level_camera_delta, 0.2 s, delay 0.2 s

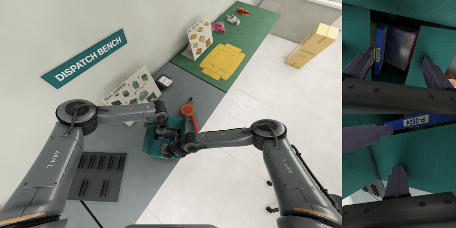R -66 773 116, -54 83 9, 83 55 -9, 0. L -55 756 242, 0 100 2, 13 -2 99, 94. Base. Head 0 64. Camera 916, 0 90 44, 100 0 0

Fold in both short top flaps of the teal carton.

R502504499500500499500 L496514484498502501500 B500500500
